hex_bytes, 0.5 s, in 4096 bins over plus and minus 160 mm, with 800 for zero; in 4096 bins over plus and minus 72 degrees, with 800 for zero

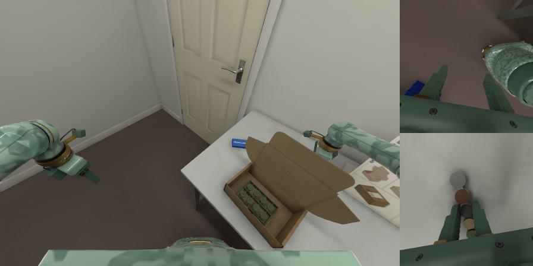R 541 585 330, 0 100 -1, 59 1 81, 21. L -387 445 192, 0 100 0, 94 0 -35, 60. Base. Head 0 49. Camera 1399, 0 75 66, 100 0 0

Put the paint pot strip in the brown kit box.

8057F071B803800803DBE800800800800800800748800800800800800
